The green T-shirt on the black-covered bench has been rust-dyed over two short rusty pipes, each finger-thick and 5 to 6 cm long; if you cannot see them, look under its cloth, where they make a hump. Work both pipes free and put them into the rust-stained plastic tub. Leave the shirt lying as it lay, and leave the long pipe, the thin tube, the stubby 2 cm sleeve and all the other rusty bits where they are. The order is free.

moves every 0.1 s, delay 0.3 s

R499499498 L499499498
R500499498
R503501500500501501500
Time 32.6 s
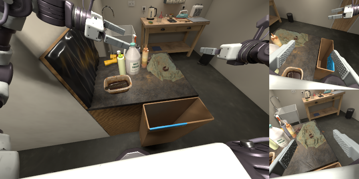C551 R594552350507540591599491497104e635519246 L493541349585546526523511403104e396541295

R509505502499503504500
R515510504498505506500
R519514506498506508500
R521521508497506510500
R521527511496506511500e508535511
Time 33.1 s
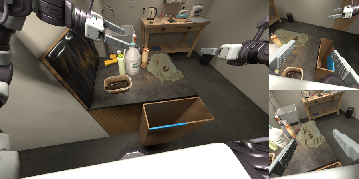C551 R597554351508541591600494494104e637523246 L493541349585546525523511403104e396541296

R518534514494506512500e506538518
R512541516492505512500e504540524
R502546519491503511500e501540532
R492548523490502510500e495541540
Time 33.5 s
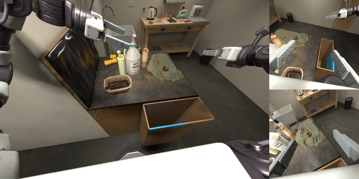C551 R606564356509548587598509485104e640537250 L493541349585546525523511403104e395541296

R482548525489500508500e490536545 Le501500500
R474545526488497506500e487528548
R467539526489495503500e481519550
R464532525490495500500e477512551
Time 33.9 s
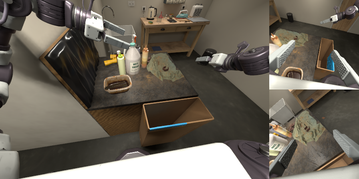C551 R606584366503561579595522479104e639553264 L493541349585546526523511403104e395541295

R463525523490494497500e475504550
R466517521491494495500e473498547
R471510518493494493500e471491542
R476505516494495492500e473488537
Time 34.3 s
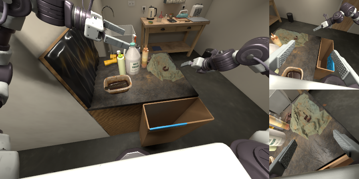C551 R592600377496573568596522482104e630558285 L493541349585546526523511403104e395541295

R482500514496496491500e475484531
R487497511497497492500e478484525
R491495508498498493500e481486520
R494495505499498494500e486492513
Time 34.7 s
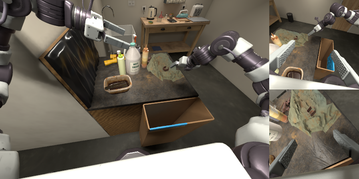C551 R581605385498580559599511488104e619553300 L493541349585546526523511403104e396541295

R497496503e491493509
R499498500e495497506
R499498499500500500500
hold
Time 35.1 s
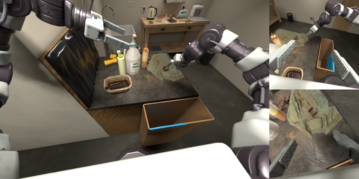C551 R578603389504582557600501492104e614548305 L493541349585546525523511403104e396541295

hold
hold
hold
R499498498
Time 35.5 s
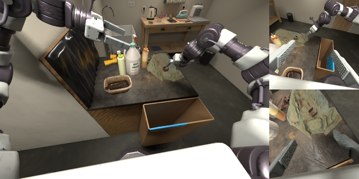C551 R577604390505582557600500492104e614548305 L493541349585546525523511403104e396542295

R499497497
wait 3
L499500499
R499503498e497505503 L499504499e501505501
R499510498e497512503 L499511498e501512501
R499518499e497518503 L499518498e501519501
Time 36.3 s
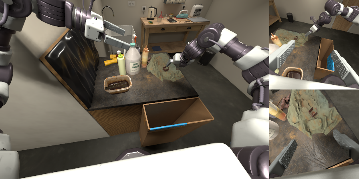C551 R577603389504582557600500492104e614548305 L493541349585546525523511403104e396542295

R499523499e497522503 L499523499e501523501
R499525499e498524502 L499526499e500526501
R499521499e498522502 L499521498e501522501
R499518498e497520502 L499518498e501520501
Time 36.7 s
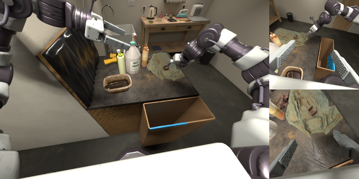C551 R577604389505582557600500492104e614550305 L493542349585546525523511403104e395543295

R499519498e497522502 L499519498e501521501
R500521498e497524502 L499522498e501523501
R500521499e497523503 L500522499e501523501
R499522499e497523502 L499522499e501523501
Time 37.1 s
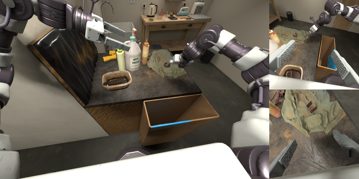C551 R577605389505582557600500492104e614550305 L493542349585546526523511403104e395544295

R499521499e497523503 L499521498e501523501
R499519498e497522503 L499519498e501522501
R499514498e497519503 L499515498e502518501
R499507499e497512503 L500508498
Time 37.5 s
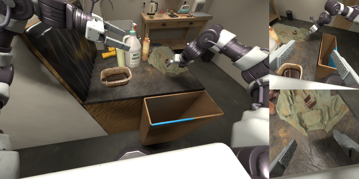C551 R577605389505582557600500492104e614550305 L493542349585546525523511403104e395543295

R499502499
L499500499
hold
hold
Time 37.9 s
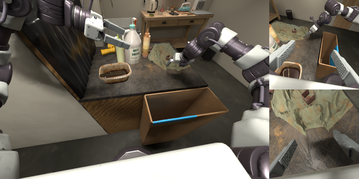C551 R577603390504582557600500492104e614548305 L493540349585546525523511403104e396541295

hold
R500504507499500500485e493499507
R501509516497500500471e487495511
R501511520497500500500
R502510519497500500464
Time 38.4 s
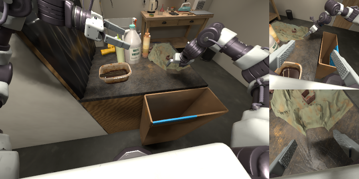C551 R577603390504582557600500492104e613548306 L493541349585546525523511403104e396541295

R501510519497500500500
R501510519497500500466
R501511519497500500500
R501510519497500500473
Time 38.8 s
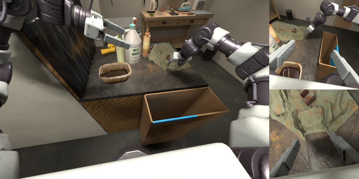C551 R578608398504585553600500492075e606547311 L493540349585546525523511403104e396541295

R501510517497500500500
R501511516
R501510513499500499500
R500509510
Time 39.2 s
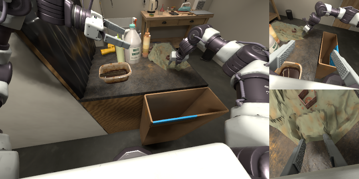C551 R579613407504588548600500492039e597548318 L493540349585546525523511403104e396541295

R500509508
R500509508
R499504505
R499501501500500500490
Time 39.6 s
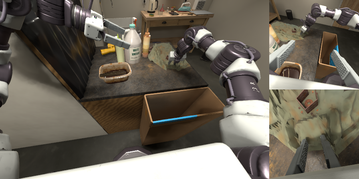C551 R580618413504589546600500492034e590549321 L493540349585546525523511403104e396541295

hold
R499502499500500500490
R499501499501500500490
R499501499501500500490
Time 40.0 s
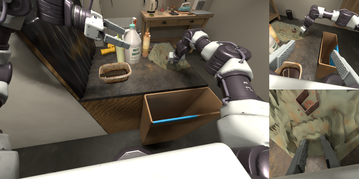C551 R580619415504589546600500492031e588550322 L493540349585546525523511403104e396541295

R500500499500501500491
R499500499500500500495
R499499499500500499500
hold
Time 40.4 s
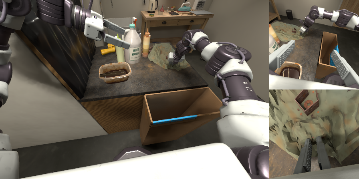C551 R580620415504588547600500492012e588551322 L493540349585546526523511403104e396541295

hold
R499500498500500500495
hold
hold
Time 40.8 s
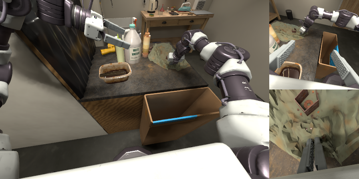C551 R580620415505588547600499492006e587550323 L493540349585546525523511403104e396541295

hold
hold
hold
R499498500
